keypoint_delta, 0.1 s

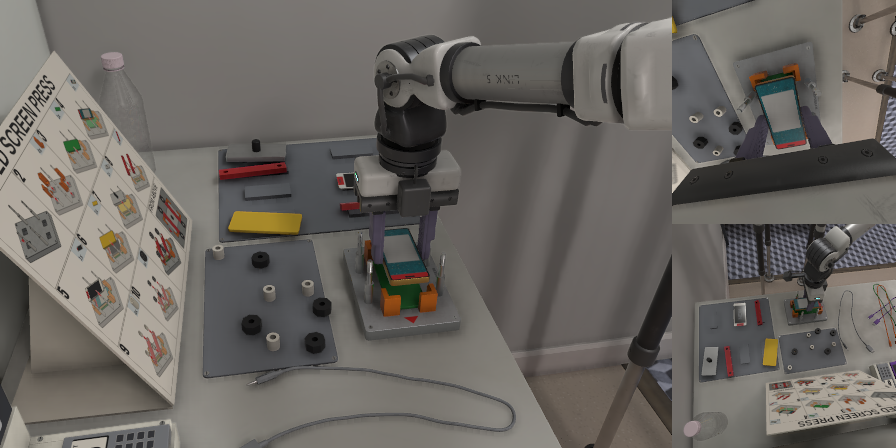R 78 452 598, 0 100 0, 99 0 16, 46. Base. Camera 1268, 0 57 82, 100 0 0

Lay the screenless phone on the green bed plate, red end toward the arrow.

R500506500508500501492500499 B500500500
